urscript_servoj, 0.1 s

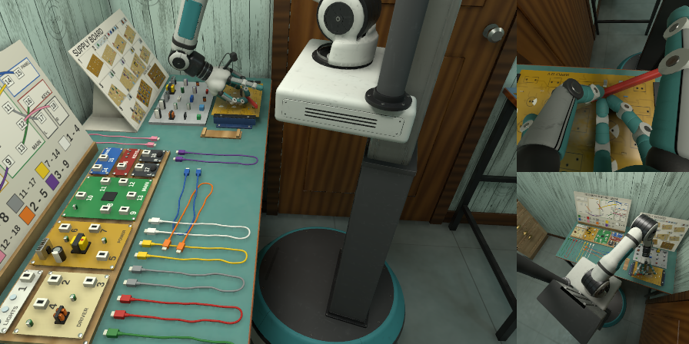R joints 13 61 96 -31 72 -45, 389 -203 840, -72 -34 -60, 26 67 -69, 7, tips 0 -11 144, 103 -34 137, 5 13 146, -7 8 145, -103 -34 137. Torso joints 742. Base. Camera -31 914 1461, 24 -74 -62, -95 -32 1
servoj([0.2281, 1.0589, 1.6757, -0.5435, 1.2621, -0.7796])
rq_move(243)
set_thumb([0.000, -0.011, 0.144])
set_index([0.103, -0.034, 0.137])
set_middle([0.005, 0.013, 0.146])
set_ring([-0.007, 0.008, 0.145])
set_little([-0.103, -0.034, 0.137])
set_torso([0.742])
set_base([0.000, 0.000, 0.0000])

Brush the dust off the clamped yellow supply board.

servoj([0.2203, 1.0561, 1.6831, -0.5364, 1.2604, -0.7768])
rq_move(255)
set_thumb([0.000, -0.005, 0.141])
set_index([0.104, -0.034, 0.137])
set_middle([0.001, 0.002, 0.140])
set_ring([0.000, 0.002, 0.140])
set_little([-0.104, -0.034, 0.137])
